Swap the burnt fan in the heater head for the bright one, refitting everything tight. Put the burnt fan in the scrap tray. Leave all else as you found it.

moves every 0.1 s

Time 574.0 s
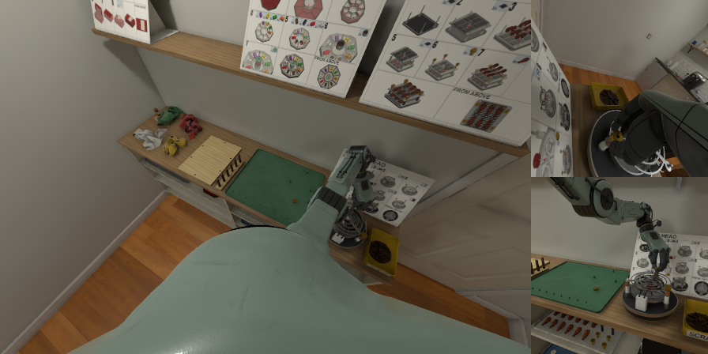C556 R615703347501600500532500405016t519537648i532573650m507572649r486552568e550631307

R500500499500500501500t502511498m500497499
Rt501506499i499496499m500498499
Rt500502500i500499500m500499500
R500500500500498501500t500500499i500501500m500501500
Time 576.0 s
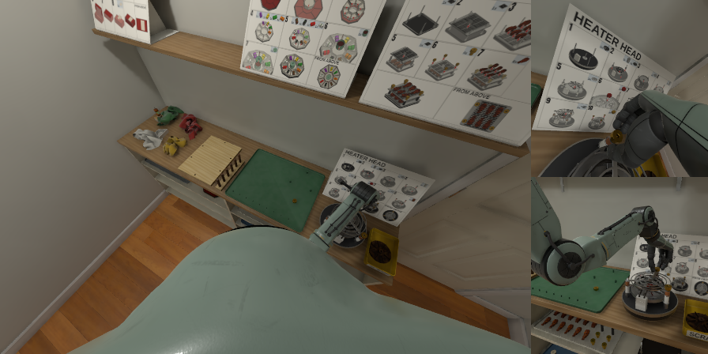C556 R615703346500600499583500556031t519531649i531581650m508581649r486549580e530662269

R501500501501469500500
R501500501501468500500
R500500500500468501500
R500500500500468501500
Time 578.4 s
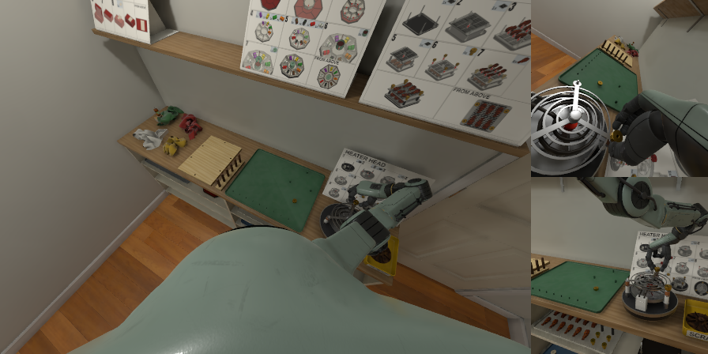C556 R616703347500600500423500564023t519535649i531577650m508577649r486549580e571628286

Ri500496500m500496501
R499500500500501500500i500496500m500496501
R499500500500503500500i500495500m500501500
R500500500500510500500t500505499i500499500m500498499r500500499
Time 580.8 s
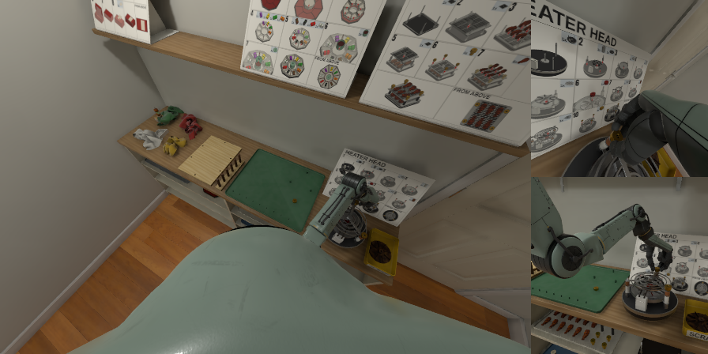C556 R616703347500600501600500503016t519538648i531572649m508572649r486551567e530660276

R500500501499537500500
R500500500499539501500
R501501500499540501500
R500500500499539501500
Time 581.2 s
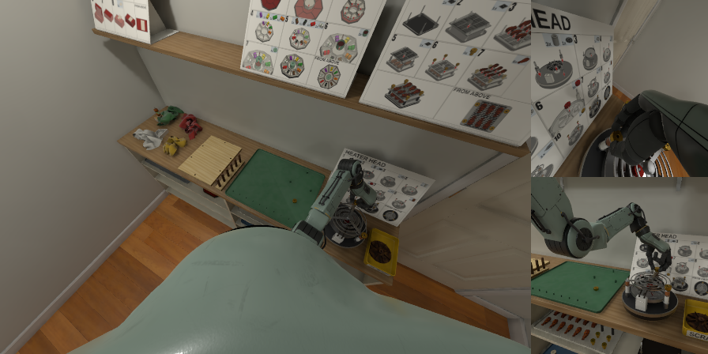C556 R616703347500600501585500448016t518537648i531572649m508572649r486551567e536652289

R500500500499536501500
R500500500499533501500
R500500500499530501500
R500501500499527501500t504511497i498495499
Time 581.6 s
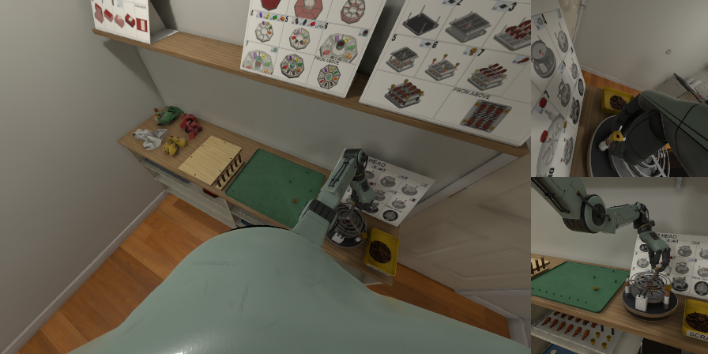C556 R616703347501600501549500413016t518538648i531572649m508572649r486551567e545638302

R500500500499521501500
R500500499
R500500499500503502500
hold
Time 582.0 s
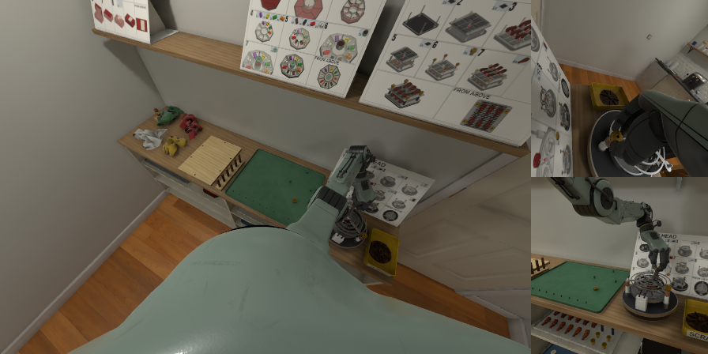C556 R616703347501600500531500405016t519538648i530572649m507572649r486551567e550630307

Rt503510497i499495498m500496498
Rt502506499i500497499m500498499
Rt500501500i500499500m500499500
R500501500500496500500t499500500i500501500m500501500
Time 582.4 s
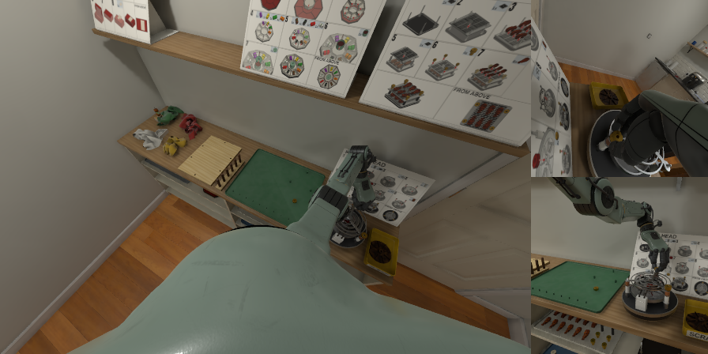C556 R616703347500600500532500405017t519536648i531573650m507572649r486551567e550630307

R500501500500486500500t500500499m500501500
R500500500500478500500t500499500i500501500m500502500
R500500500500473500500i500501500
R499500500500470500500t500496500i500504500m500504500
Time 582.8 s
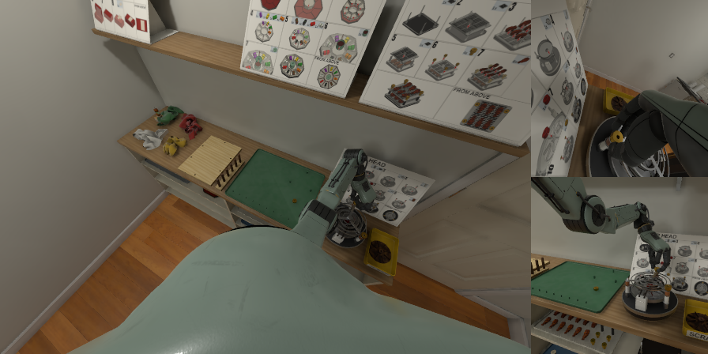C556 R616703347499600500562500422021t519534649i531574649m507575649r486551567e544640300

R499501499500466499500t500495500i500506500m500507500r500498505
R499501499500463499500m501506500r500497507
R499500499500462500500t500499500r500497508
R500500500501461500500i500502500r500499507
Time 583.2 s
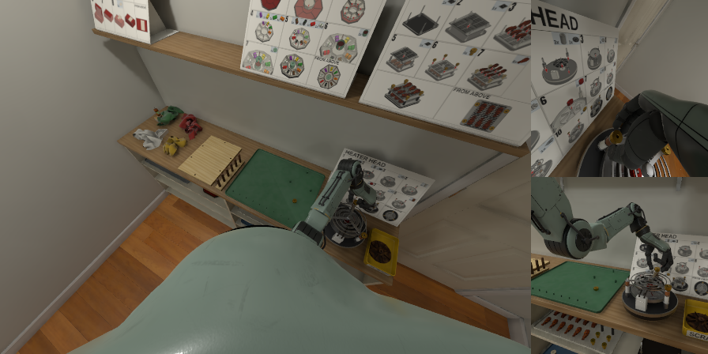C556 R616703347499600499594500467031t519530648i531580650m508581649r486548575e535654287

R500501500501462500500r500500505
R500501500501464500500
R500500500501466499500
R500500500501467499500r500500501
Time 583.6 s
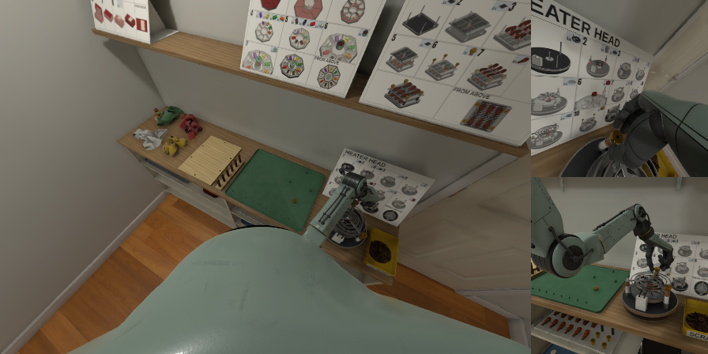C556 R615703347500600499598500520031t519531648i531581650m508581649r486548579e530660275

R500500500501468500500
R500500500501469501500
R500501500501470501500
R500500500501470500500
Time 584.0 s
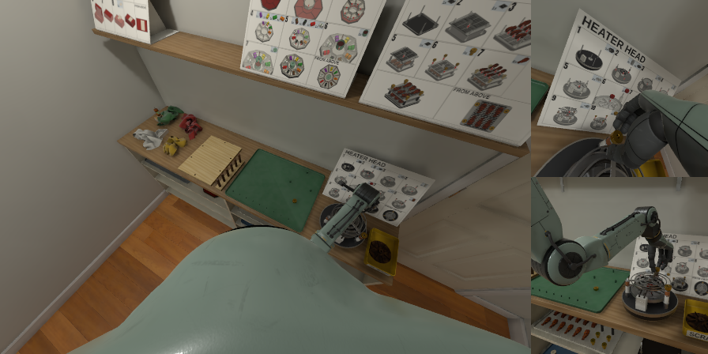C556 R615704347500600499578500562031t519531648i531581650m508581649r486548580e530662269

R500500500501469500500
R501500500501469501500
R501500500501469501500
R500500500500468501500
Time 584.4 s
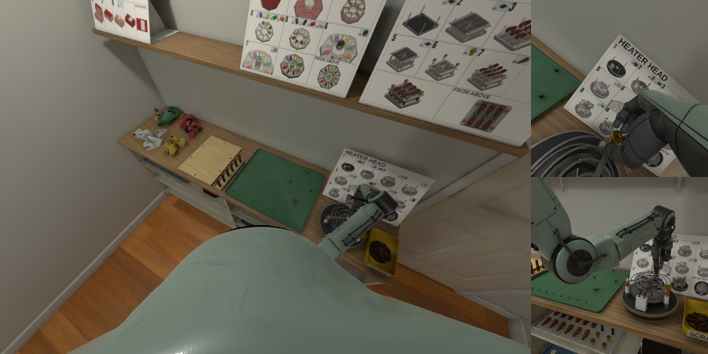C556 R616704347501600500541500591031t519531648i531581650m508581649r486548580e536660268

R500500500500467501500
R500499500500465501500
R500499500500464501500
R500499501500463501500
